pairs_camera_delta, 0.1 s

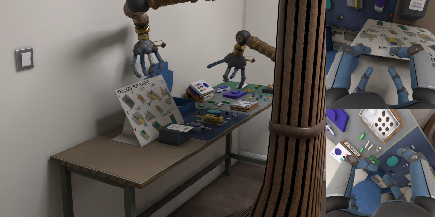R 389 -170 2627, -20 80 57, -57 37 -73, 30, tips 0 -25 163, 76 0 186, 0 25 163, -146 0 157. L -79 -190 2385, 13 96 23, 36 17 -92, 80, tips 0 50 179, 50 0 179, 0 -50 179, -50 0 179. Base. Camera 783, -1 -96 -28

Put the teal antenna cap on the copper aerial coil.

R: position x=+0 y=+0 z=+0 rotation rx=+0.1 ry=+0.0 rz=+0.0 grip=+1 thumb thumb_x=+0 thumb_y=+0 thumb_z=+0 index index_x=-21 index_y=+0 index_z=-1 middle middle_x=+0 middle_y=+1 middle_z=+0 ring ring_x=+0 ring_y=+0 ring_z=+0 | L: position x=+0 y=-6 z=-2 grip=-1 thumb thumb_x=+0 thumb_y=-1 thumb_z=+0 index index_x=+0 index_y=+0 index_z=+0 middle middle_x=+0 middle_y=+0 middle_z=+0 ring ring_x=+0 ring_y=+0 ring_z=+0 | base forward=+0 left=+0 turn_left=+0.0
